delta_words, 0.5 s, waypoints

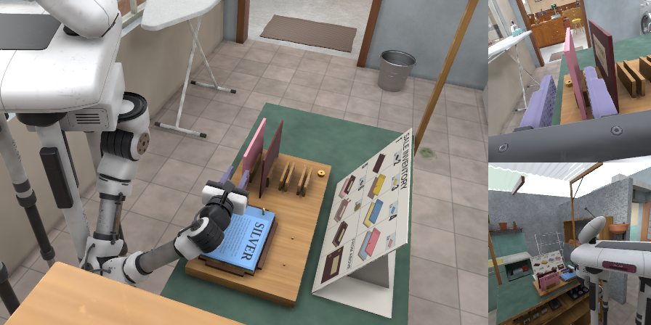R 26 762 847, 31 -2 95, 95 1 -31, 34. Camera 916, 4 65 76, 100 -6 0

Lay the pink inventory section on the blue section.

R right 7 away 20 tipright 1
